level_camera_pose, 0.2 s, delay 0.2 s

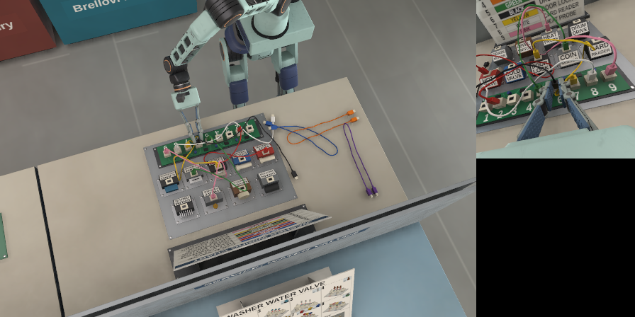R -107 1489 678, 27 60 -75, -95 2 -32, 15. Base. Camera 1550, 3 93 37, 100 -3 0
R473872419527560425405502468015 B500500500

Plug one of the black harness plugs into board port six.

R473874419527561426405502468000
